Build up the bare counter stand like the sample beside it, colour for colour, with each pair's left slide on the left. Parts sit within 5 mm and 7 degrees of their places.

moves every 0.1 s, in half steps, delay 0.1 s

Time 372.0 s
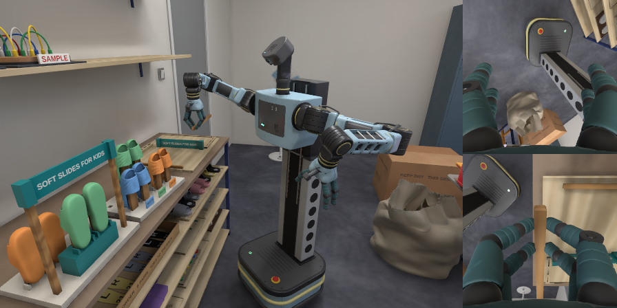C522 R453591575500600505402499518008t518488630i519513631m481512631r481488631e464548646 L570615455492592538446464576112t519566631i519434631m481434631r481566631e637578473

B528520484
B537526479
B544531475
R498502496 B549535472
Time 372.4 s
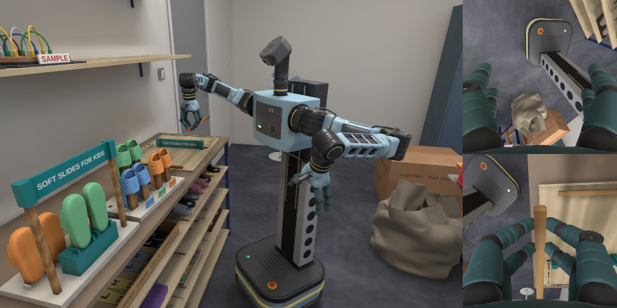C522 R447591567501600505403499524008t518488630i519513631m481512631r481488631e461548636 L557615441494592538450464579112t519566631i519434631m481434631r481566631e623578452

B553537470
B555538468
B555538468
B553537469
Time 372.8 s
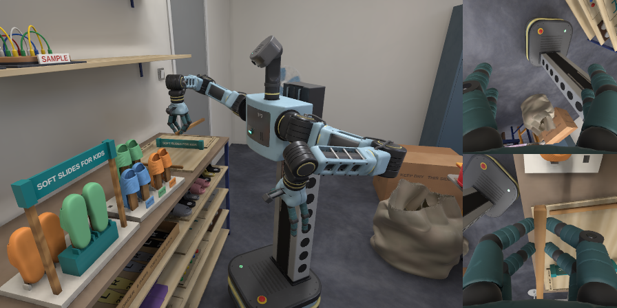C522 R435591552501600505405500532008t518488630i519513631m481512631r481488631e456548620 L533615417498592539457464583112t519566631i519434631m481434631r481566631e600578422

B549534472
B543531475
B536526479
B528520483
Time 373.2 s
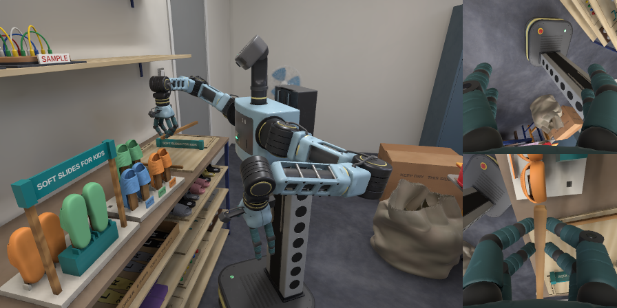C522 R423592540502600505408500540008t518488630i519513631m481512631r481488631e450549607 L510615397501592539464464586112t519566631i519434631m481434631r481566631e579578399

B519513489
B509507494
hold
hold
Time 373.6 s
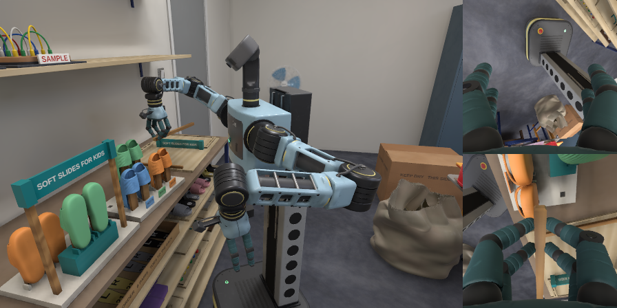C522 R419592537502600505409500543008t518488630i519513631m481512631r481488631e449549604 L502615391502592539467464587112t519566631i519434631m481434631r481566631e573578393

hold
hold
hold
hold
